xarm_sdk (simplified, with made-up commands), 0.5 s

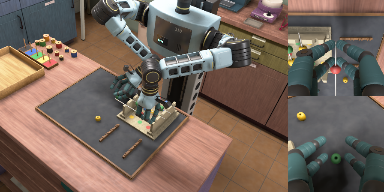R 408 -79 54, 68 -40 -61, -50 -87 0, 33, tips 19 -25 131, 19 24 131, -19 24 131, -19 -24 131. L 515 174 143, 0 5 -100, 100 0 0, 0, tips 19 7 131, 19 -8 131, -19 -8 131, -19 7 131. Base. Camera 1174 576 949, -62 -41 -67, -61 79 8
right.set_servo_cartesian([408.1, -79.1, 53.5, 179.6, -52.1, -29.6])
right.set_gripper_position(249)
right.move_thumb(18.6, -24.7, 130.9)
right.move_index(18.6, 24.3, 130.9)
right.move_middle(-18.6, 24.3, 130.9)
right.move_ring(-18.6, -23.8, 130.9)
left.set_servo_cartesian([515.4, 173.6, 143.2, -179.9, -2.8, 89.9])
left.set_gripper_position(0)
left.move_thumb(18.5, 7.3, 130.7)
left.move_index(18.6, -8.2, 131.0)
left.move_middle(-18.6, -8.0, 130.5)
left.move_ring(-18.6, 7.2, 131.0)
base.move(0.0, 0.0, 0.0)

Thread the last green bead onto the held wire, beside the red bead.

right.set_servo_cartesian([408.4, -78.5, 39.2, 179.7, -52.1, -29.7])
right.set_gripper_position(252)
right.move_thumb(18.6, -24.9, 130.9)
right.move_index(18.6, 24.1, 130.7)
right.move_middle(-18.6, 23.8, 131.1)
right.move_ring(-18.6, -24.2, 131.0)
left.move_thumb(18.5, 3.0, 128.8)
left.move_index(18.6, -1.2, 128.1)
left.move_middle(-18.6, -2.5, 128.0)
left.move_ring(-18.6, 1.9, 128.9)
